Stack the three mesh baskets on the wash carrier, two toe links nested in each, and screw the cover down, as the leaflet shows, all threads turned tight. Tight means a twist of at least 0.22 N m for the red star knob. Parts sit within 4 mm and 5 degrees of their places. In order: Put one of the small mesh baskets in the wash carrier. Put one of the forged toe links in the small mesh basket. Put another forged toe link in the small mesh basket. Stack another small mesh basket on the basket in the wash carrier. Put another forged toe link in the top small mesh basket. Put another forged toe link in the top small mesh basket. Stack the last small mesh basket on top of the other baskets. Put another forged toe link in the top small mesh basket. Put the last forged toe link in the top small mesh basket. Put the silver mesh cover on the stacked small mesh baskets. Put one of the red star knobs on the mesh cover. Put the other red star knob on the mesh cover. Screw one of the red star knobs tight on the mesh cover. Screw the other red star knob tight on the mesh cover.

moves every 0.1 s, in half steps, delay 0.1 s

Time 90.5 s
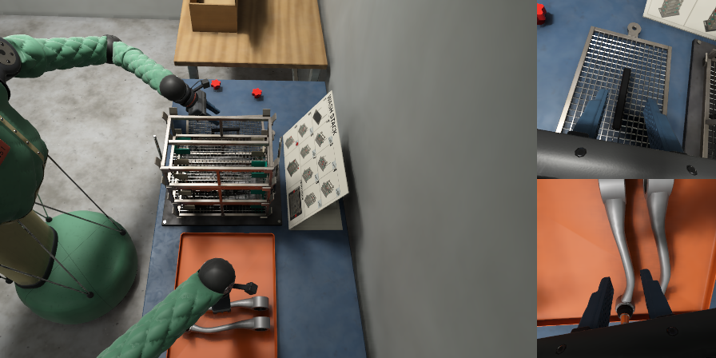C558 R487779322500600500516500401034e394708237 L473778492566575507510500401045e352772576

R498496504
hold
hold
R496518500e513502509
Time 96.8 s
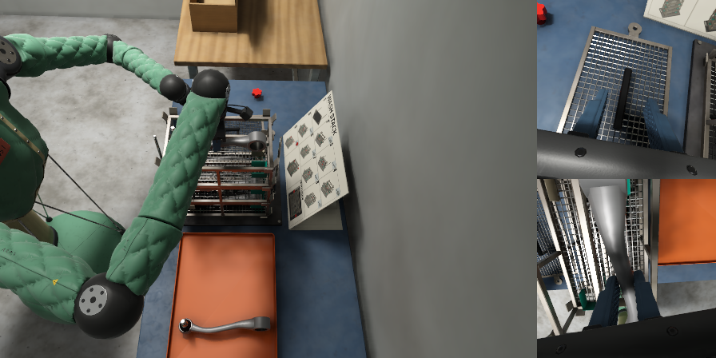C558 R481717412499600500518500402019e441679293 L472778493566574506510499401045e352772577

R500568498
R498572496
R496566496e504534502
R496552498500500500500
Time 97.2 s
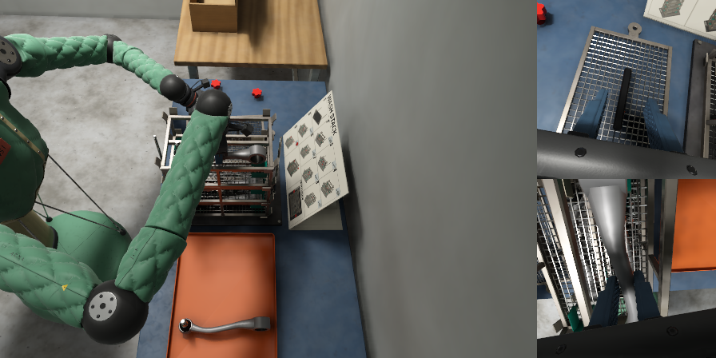C558 R481733412499600500518500402019e441687292 L473779493566575506510499401045e352772577

R498538498
R498528498
R498524498
R498524498
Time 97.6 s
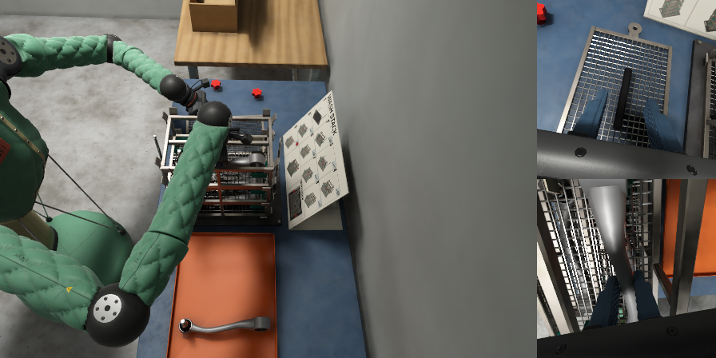C558 R481742412499600500518500402019e441692292 L473778493566575506510499401045e352772577

R498522498
R498510498
hold
hold
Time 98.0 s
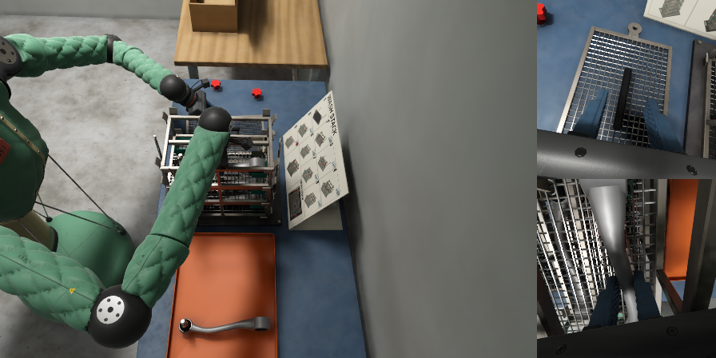C558 R481746412499600500518500402019e441694292 L473778493566575506510499401045e352772577

R498498498500500500510
R498498498500500500508
hold
hold
R498484498
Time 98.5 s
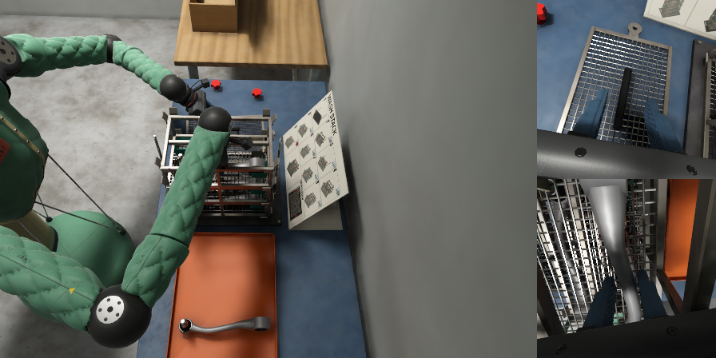C558 R481746412499600500518500402027e441694292 L473779493566575506510499401045e352772577

R498460498
R498432498
R498410498
R499402488500500500506
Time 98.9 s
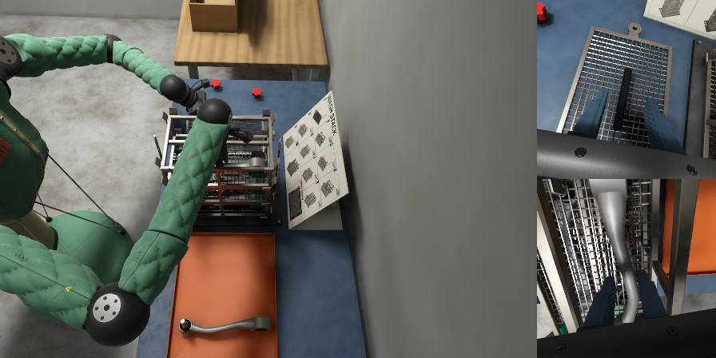C558 R481736412499600500518500402027e441691292 L473779493566575506510499401045e352772577

R500402474e492456493
R501428448
R503468418
R506504395
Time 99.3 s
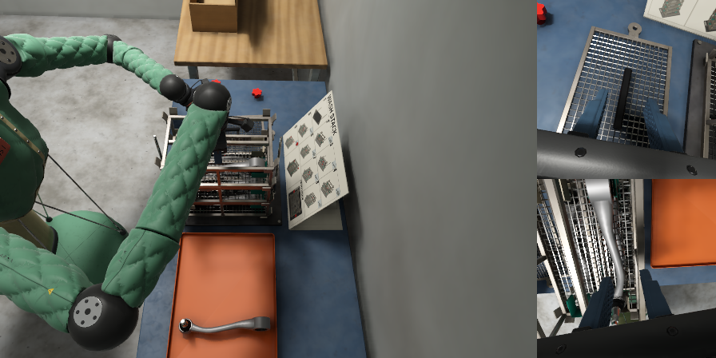C558 R482719404499600500518500402033e439681289 L473779493566574506510499401045e352772576

R505526393
R504536400
R504544404e458528436
R504550410e458530440
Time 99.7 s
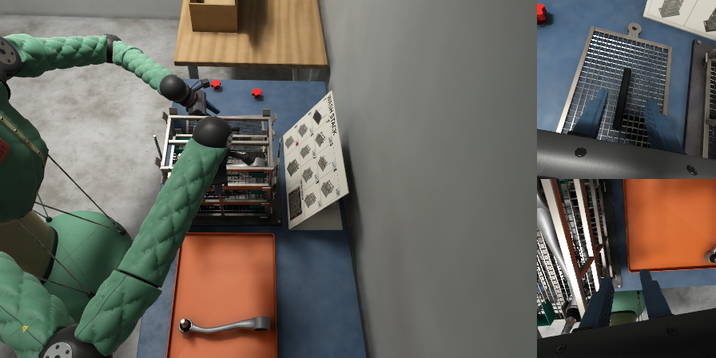C558 R483725382499600500518500402033e429686272 L473778493566575506510499401045e352772577

R504556410e459534444
R505558412e457532447
R505560412
R505558412
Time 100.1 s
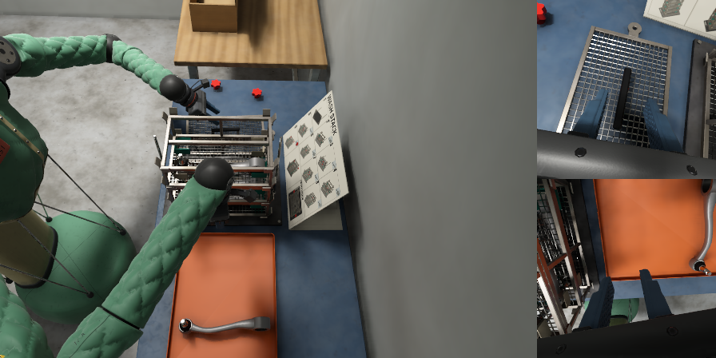C558 R485738363499600500518500402033e419692258 L472779493566575506510499401045e352771577

R503558412500500498500
R503558414
R503560414
R505558414
